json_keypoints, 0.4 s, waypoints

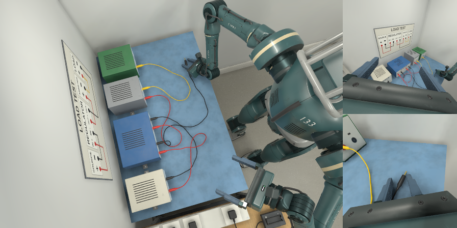R 257 -523 18, 31 -77 -56, -92 -39 2, 38. L 425 100 495, 58 -75 -30, -81 -56 -18, 110. Base. Camera 560 69 1291, -7 -27 -96, -90 43 -5
{"right": {"points": [220.0, -430.5, 85.2, 283.7, -512.0, 17.7, 230.3, -534.3, 19.1]}, "left": {"points": [355.2, 190.0, 531.6, 372.7, 63.4, 483.7, 478.0, 135.9, 507.0]}, "base": [0.0, 0.0, 0.000]}

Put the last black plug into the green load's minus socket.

{"right": {"points": [220.8, -431.8, 80.4, 284.5, -513.1, 12.8, 231.1, -535.4, 14.2]}, "left": {"points": [355.1, 190.2, 531.6, 372.6, 63.6, 483.8, 477.9, 136.0, 507.1]}, "base": [0.1, 0.0, 0.000]}
